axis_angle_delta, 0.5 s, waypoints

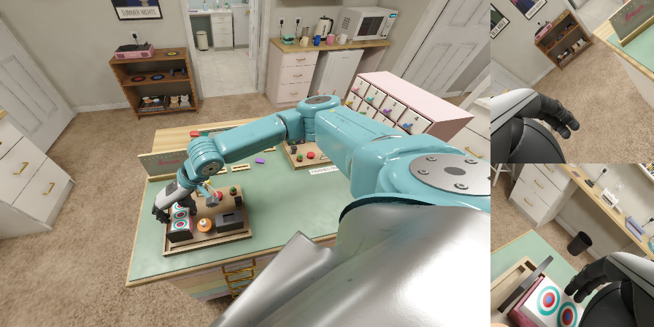R 425 -76 61, 0 0 -100, 49 87 0, 57, tips 15 11 125, 24 81 126, 6 83 126. L 418 299 196, 0 -1 -100, -94 35 -1, 60, tips 15 -9 125, 24 -84 125, 7 -84 125. Base. Head -42 47. Camera 123 -53 533, 51 -46 -73, -67 -74 0

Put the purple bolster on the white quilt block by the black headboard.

right position: 0.1 -0.7 2.8; rotation: 0.02 -0.25 -0.97 0.3; gripper: 5.5; thumb: 0.1 0.1 0.0; index: 0.0 0.0 0.0; middle: 0.0 -0.1 0.0
left gripper: 5.9; thumb: 0.0 -0.1 0.0; index: 0.0 0.1 0.0; middle: 0.0 0.1 0.0
